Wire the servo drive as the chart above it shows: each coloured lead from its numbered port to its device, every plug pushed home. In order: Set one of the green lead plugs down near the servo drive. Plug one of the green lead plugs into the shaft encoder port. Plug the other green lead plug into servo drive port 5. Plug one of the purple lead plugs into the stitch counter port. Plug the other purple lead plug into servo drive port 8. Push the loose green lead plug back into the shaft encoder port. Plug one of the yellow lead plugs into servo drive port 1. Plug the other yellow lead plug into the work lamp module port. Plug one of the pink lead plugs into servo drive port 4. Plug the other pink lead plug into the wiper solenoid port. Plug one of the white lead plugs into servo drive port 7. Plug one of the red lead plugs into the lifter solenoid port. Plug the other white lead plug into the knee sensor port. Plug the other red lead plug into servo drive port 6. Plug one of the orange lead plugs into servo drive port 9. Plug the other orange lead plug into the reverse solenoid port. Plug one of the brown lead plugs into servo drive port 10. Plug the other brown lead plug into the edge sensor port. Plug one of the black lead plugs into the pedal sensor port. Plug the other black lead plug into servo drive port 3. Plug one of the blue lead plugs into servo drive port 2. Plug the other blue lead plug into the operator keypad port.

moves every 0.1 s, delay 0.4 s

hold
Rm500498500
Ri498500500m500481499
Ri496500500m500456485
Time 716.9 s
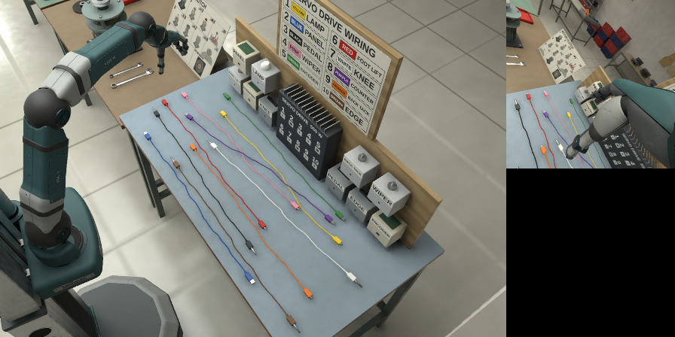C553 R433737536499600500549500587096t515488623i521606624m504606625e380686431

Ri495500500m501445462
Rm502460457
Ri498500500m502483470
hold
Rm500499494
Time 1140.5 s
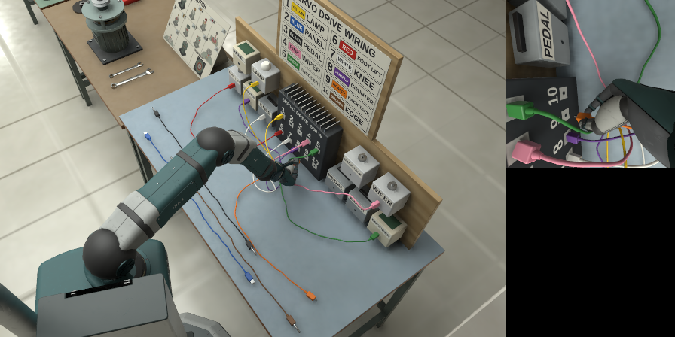C553 R536823495537528589522590462004t515533625i516559626m506545563e474710423

R503500502501501500500
R506501504502502500500
R508501506
R508500506501501499500
R508500505
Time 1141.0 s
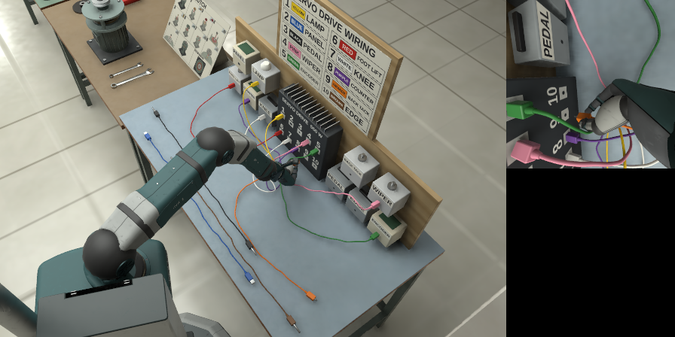C553 R537823495537528589522590463004t515533625i516559626m506544563e474711423

R507500504
R506500504
R505499503
R503499502t501510498i501489497
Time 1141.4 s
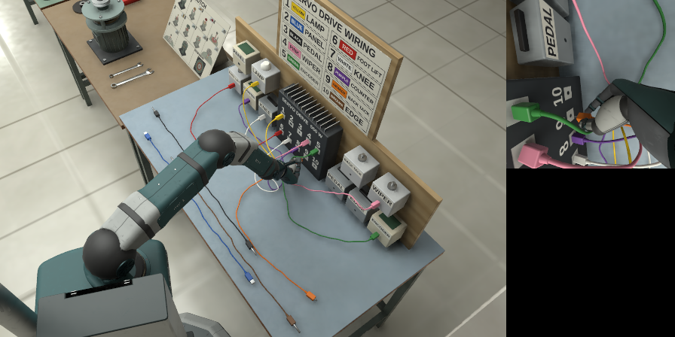C553 R540824497539526589522591464004t515533625i516559626m506544563e475714423

Rt502511497i502488496
Rt502513496i502486495
Rt503515495i503484494m500501499
Rt503516495i503482494
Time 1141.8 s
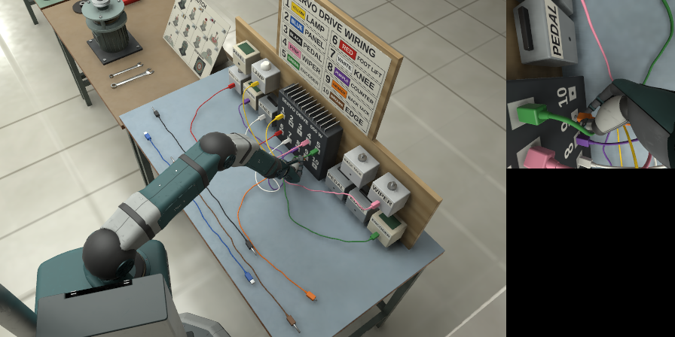C553 R542823498539526588522591464004t514533625i516559626m506544563e475715423

Rt503518494i503481493
Rt503521493i503478491
Rt505528488i506471486
Rt505529488i506470486
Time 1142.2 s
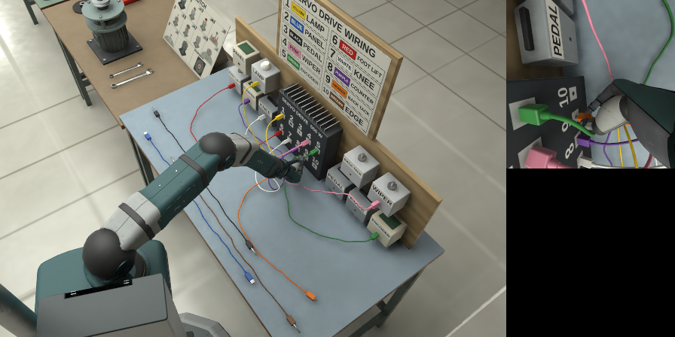C553 R542823498539526588522591464003t514534624i516559626m506545563e475715423

R501499502500501501500i506470485
R501498502499502503500
R503497504499502503500
R504497505499502503500
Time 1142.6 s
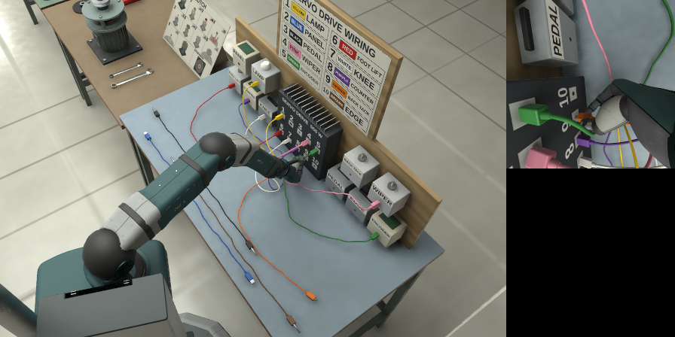C553 R542823498539526588522591464003t514534624i516558626m506545563e475715423

R506496506499502503500
R507496507499502503500
R508497508
R509497509
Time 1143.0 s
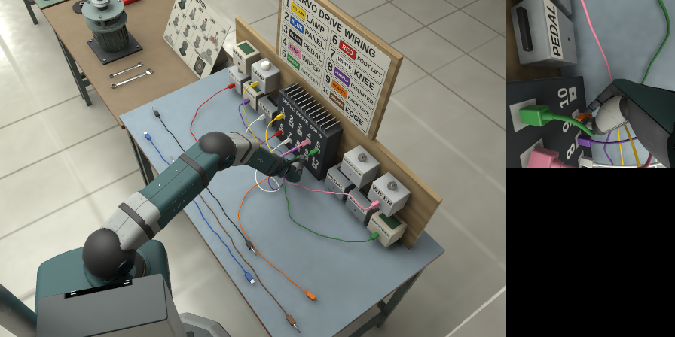C553 R542823499540529587517591462003t513534624i516558626m506545563e475715423

R509498509
R509497509
hold
hold
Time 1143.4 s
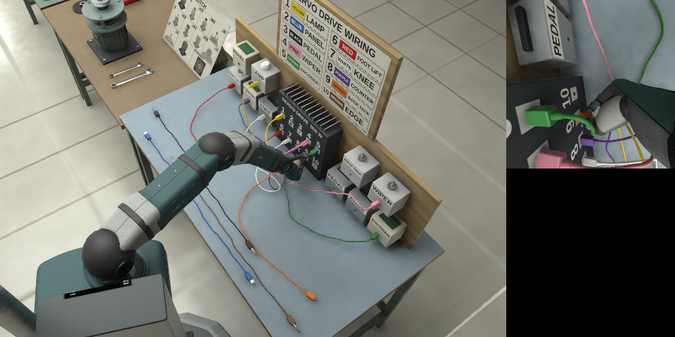C553 R544823500540532586513591460002t512535624i516559626m506545563e475716424

R508498509
hold
hold
R503499504t507526489i506471486m500500501
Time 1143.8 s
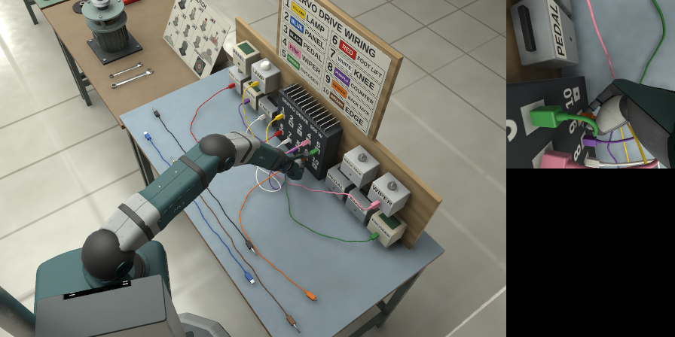C553 R544823500540532586513591460002t511535624i516559626m506545563e476717423

R500500500t506515495i503482493m500498503
R499500500t504499499i500499498m500498508
R498499498t504492500i500508499m500499506
R495497491t503491500i499509499m500500504
R490494483500501500500t502491501i499508500m500500502
R487491477t501496501i500503501m500500502
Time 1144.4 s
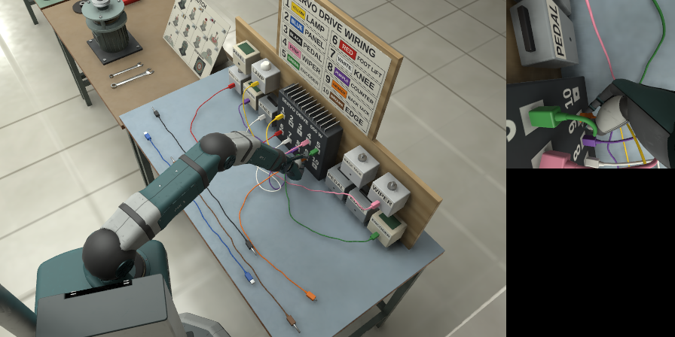C553 R544823499541531586514591461002t512534624i516559626m506544565e475715423

R485489473500501500500t500500501m500500502
R483484467500502500500i500498500m500500502
R483480461500502500500m500500502
R484479457498500498500m500500502
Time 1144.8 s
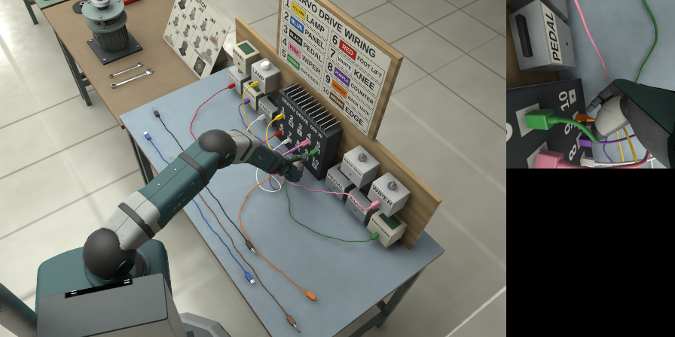C553 R540821493541531586514591461017t515525624i515569625m507543571e475708422

R486480455495496495500
R493486454490486488500
R499493455484478482500
R503498457481474479500
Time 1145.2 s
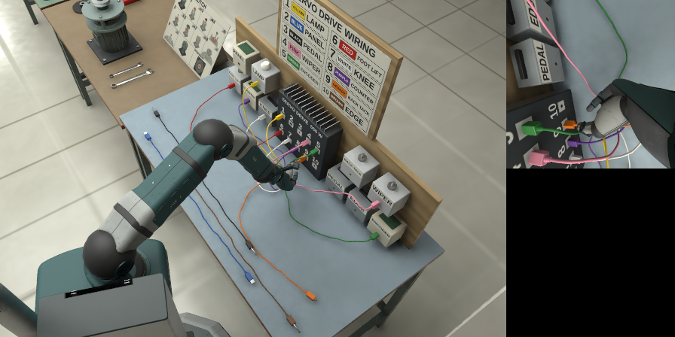C553 R534814479543531585513591460015t515526625i515568626m507543573e474693416

R505499460479473478500
R505500462478473479500
R505499463477474479500
R505499463477474480500
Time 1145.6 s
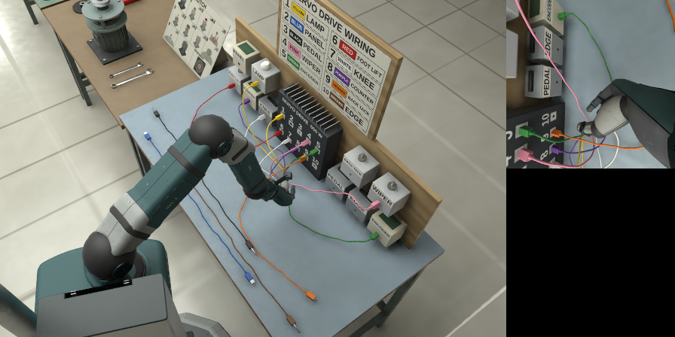C553 R530809460530539587541577452014t515526625i515568625m507543574e477685408

R504500463476475481500
R503500464475475481500
R503499465474475482500
R502499466473475482500
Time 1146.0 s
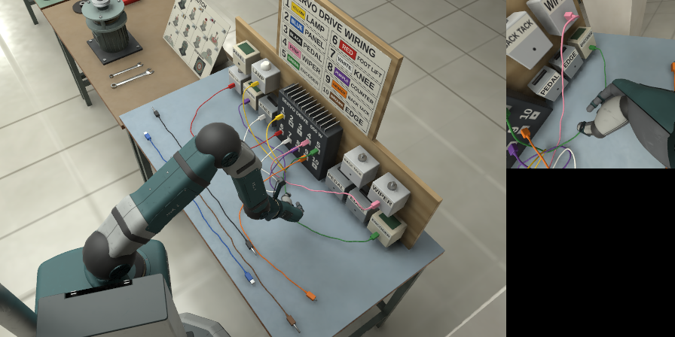C553 R532809441510564576583537458014t515526625i515568625m507543574e481682399

R501500466472475483500
R502500467472476484500
R502500468472476484500
R501502467471476485500
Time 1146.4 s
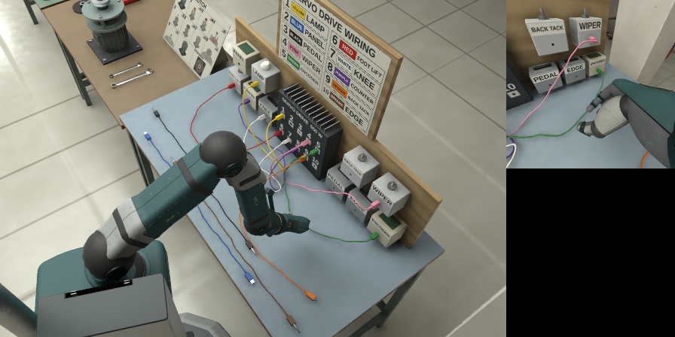C553 R533810427506584553598504481014t515526625i515568625m507543574e483680392

R500502467470477485500
R500502467470477486500
R500503467469478486500
R500504466469478487500
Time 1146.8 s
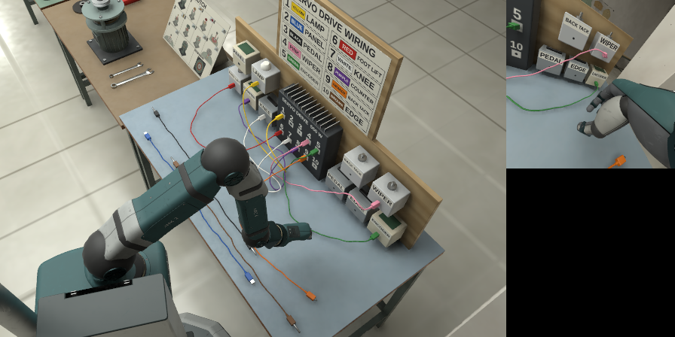C553 R534811409518598513594479527014t515526625i515568625m507543574e485679386

R501507467469479487500
R504515470471481489500
R508523475474484491500
R509524482481489493500
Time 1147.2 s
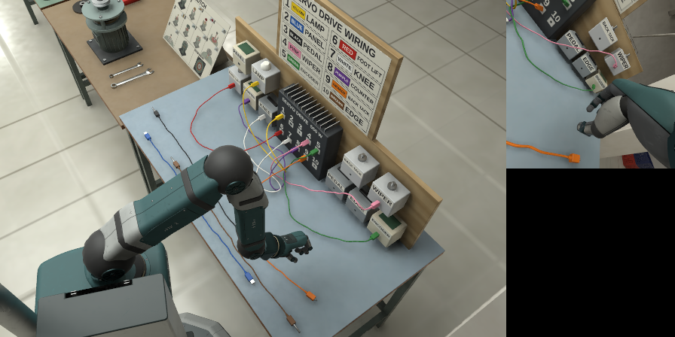C553 R534811396536592483577481561014t515526625i515568625m507543574e487680381

R507520489488493496500
R503511494
hold
R500500499500500499500
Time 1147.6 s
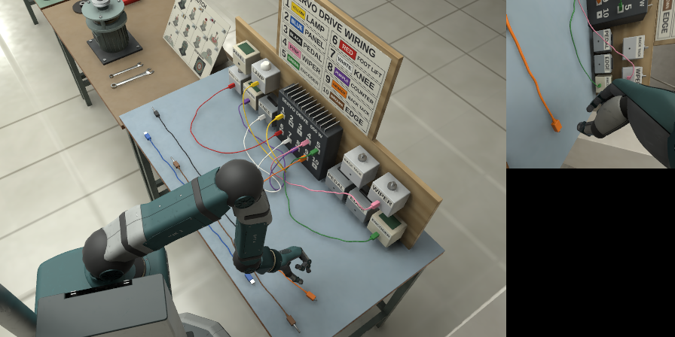C553 R538819383558571460555502583014t515526625i515568625m507543574e494690378

R500500500
hold
hold
hold
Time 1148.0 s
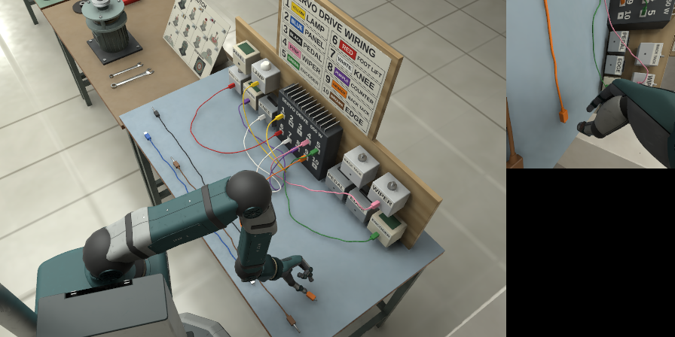C553 R539822381560568458553505585014t515526625i515568625m507543574e495693377

R502503499
R503507497500501500500
R504512496
R504515497500501501500
R504516497
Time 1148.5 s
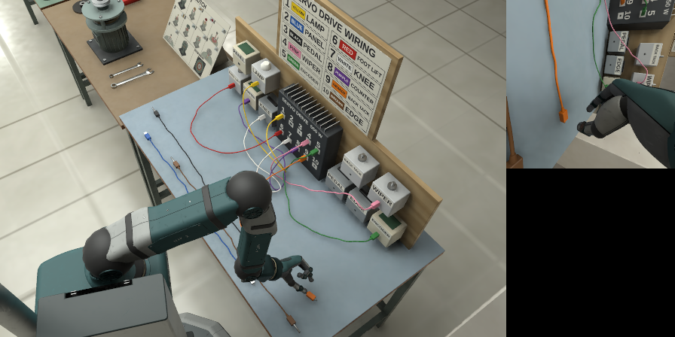C553 R539823381560568458553505585014t515526625i515568625m507543574e496694377

R504517497500501500500
R503516498
R501515499
R500511499
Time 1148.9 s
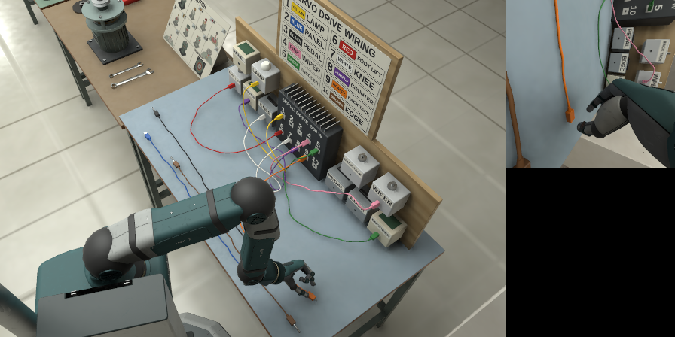C553 R541828379559568457554506584014t515526625i515568625m507543574e498700377

R500507500
hold
hold
hold
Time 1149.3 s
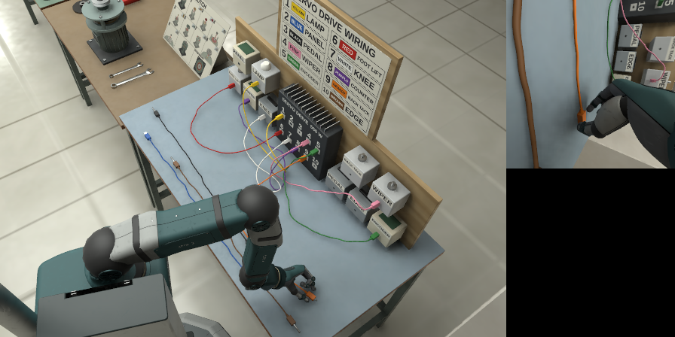C553 R541835378559568457555505583014t515526625i515568625m507543574e500706376

hold
Rt500507499i501495500
hold
Ri501494500
Rt500504500i500494500
Ri500494500
Rt500499500i500497499
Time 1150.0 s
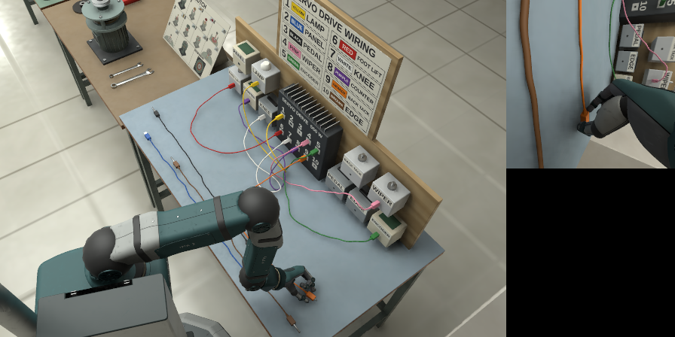C553 R541835379559568457555505583010t515529625i515566626m507543574e500707377

Rt500505498i501493497m500500499
Rt501511496i502488496m500500497
Rt501514496i502488496
Rt501508498i501493498m500500497
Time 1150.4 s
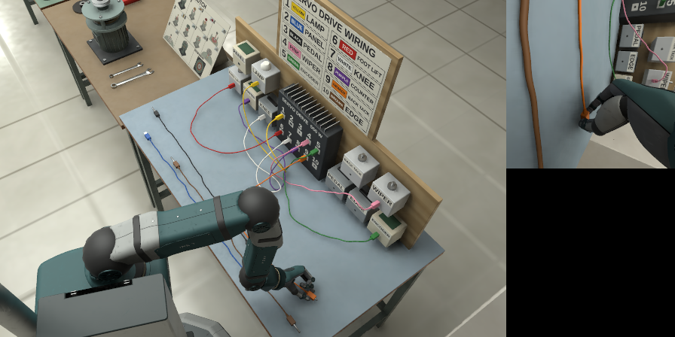C553 R541835379559568457555505583005t515533625i515561626m507543574e500707377

Rt501506498i501495498m500500497
Rm500500497
Rm500500497
R500499500m500500497
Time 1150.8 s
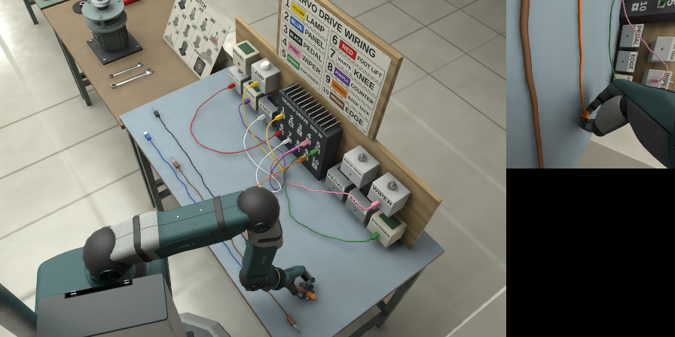C553 R541835379559568457555505583003t515533624i516559625m507543571e500707377

R499489503
R499478507500498500500m500500497
R498469513498495500500
R498464520495492501500
R499461533489485501500m500501499
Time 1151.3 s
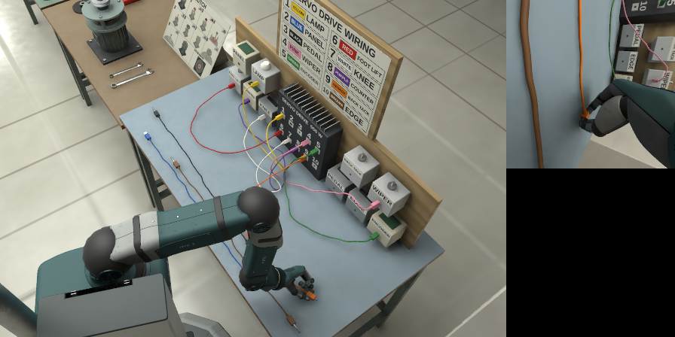C553 R541834379559568457555505584004t515533624i516560625m507544566e500705377

R500460544484478501500t501508498i501493498
R499459551481475501500t501507498
R500458553481473501500t501508498i501492498m500501499
R501458554480472500500t501510497i501490497
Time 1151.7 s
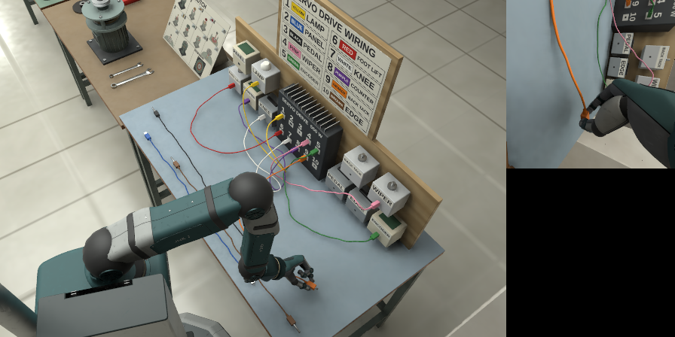C553 R541819388565565460543513590004t515533624i516560625m507544564e493689382

R504461556480472499500t502511497i502489497
R509469557480471498500t502513496i502487496
R516477557480471498500t502514495i502486495
R524486556481473498500
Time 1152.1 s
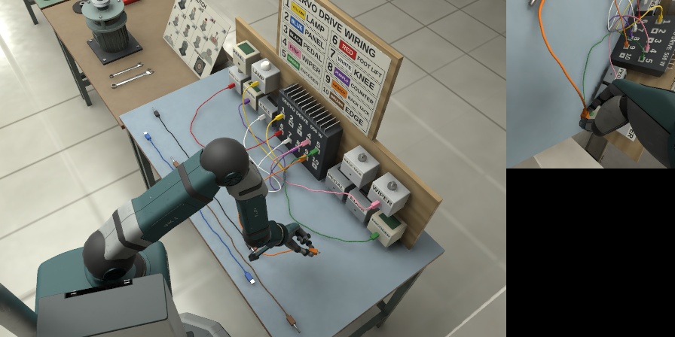C553 R542803408577556469511537592004t515533624i516560625m507545563e478672389

R529494552483476498500
R530500544487482498500
R529502536492487499500
R524503526495492499500
